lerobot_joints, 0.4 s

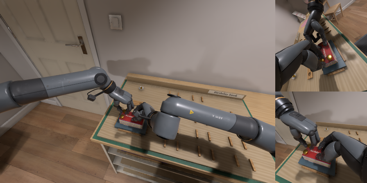R joints 44 54 -53 131 -152 67 -71, 457 25 93, 14 60 -79, 97 -23 0, 14, tips 17 32 124, 25 62 124, 6 62 125, -13 40 66. L joints 65 67 -67 115 110 -56 -43, 491 82 87, 0 0 -100, 11 99 0, 11, tips 17 -32 123, 25 -59 124, 6 -60 124, -13 -40 60. Torso joints 618. Base. Camera 132 3 558, 73 2 -68, 3 -100 0
{"right_j1.pos": 43.5, "right_j2.pos": 54.4, "right_j3.pos": -52.7, "right_j4.pos": 130.9, "right_j5.pos": -152.4, "right_j6.pos": 67.3, "right_j7.pos": -71.0, "right_grip.pos": 14, "right_thumb_x.pos": 17.1, "right_thumb_y.pos": 31.8, "right_thumb_z.pos": 124.0, "right_index_x.pos": 24.9, "right_index_y.pos": 62.1, "right_index_z.pos": 124.5, "right_middle_x.pos": 5.6, "right_middle_y.pos": 62.1, "right_middle_z.pos": 124.7, "right_ring_x.pos": -13.1, "right_ring_y.pos": 40.3, "right_ring_z.pos": 66.4, "left_j1.pos": 65.2, "left_j2.pos": 67.0, "left_j3.pos": -66.7, "left_j4.pos": 114.9, "left_j5.pos": 110.1, "left_j6.pos": -56.1, "left_j7.pos": -43.4, "left_grip.pos": 12, "left_thumb_x.pos": 17.2, "left_thumb_y.pos": -31.6, "left_thumb_z.pos": 123.4, "left_index_x.pos": 24.6, "left_index_y.pos": -59.1, "left_index_z.pos": 124.3, "left_middle_x.pos": 5.6, "left_middle_y.pos": -59.5, "left_middle_z.pos": 124.3, "left_ring_x.pos": -13.3, "left_ring_y.pos": -40.2, "left_ring_z.pos": 59.7, "t1.pos": 617.9, "forward.pos": 0.0, "left.pos": 0.0, "turn_left.pos": 0.0}

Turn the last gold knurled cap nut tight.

{"right_j1.pos": 43.4, "right_j2.pos": 54.4, "right_j3.pos": -52.9, "right_j4.pos": 130.7, "right_j5.pos": -152.3, "right_j6.pos": 67.2, "right_j7.pos": -71.0, "right_grip.pos": 16, "right_thumb_x.pos": 17.0, "right_thumb_y.pos": 31.8, "right_thumb_z.pos": 124.1, "right_index_x.pos": 24.8, "right_index_y.pos": 62.0, "right_index_z.pos": 124.4, "right_middle_x.pos": 5.6, "right_middle_y.pos": 64.5, "right_middle_z.pos": 125.5, "right_ring_x.pos": -13.1, "right_ring_y.pos": 40.5, "right_ring_z.pos": 67.0, "left_j1.pos": 66.5, "left_j2.pos": 57.4, "left_j3.pos": -63.5, "left_j4.pos": 102.6, "left_j5.pos": 118.7, "left_j6.pos": -75.4, "left_j7.pos": -70.8, "left_grip.pos": 0, "left_thumb_x.pos": 17.2, "left_thumb_y.pos": -30.6, "left_thumb_z.pos": 123.4, "left_index_x.pos": 24.6, "left_index_y.pos": -60.1, "left_index_z.pos": 124.2, "left_middle_x.pos": 5.6, "left_middle_y.pos": -60.5, "left_middle_z.pos": 124.2, "left_ring_x.pos": -13.3, "left_ring_y.pos": -40.0, "left_ring_z.pos": 60.2, "t1.pos": 617.9, "forward.pos": 0.0, "left.pos": 0.0, "turn_left.pos": 0.0}
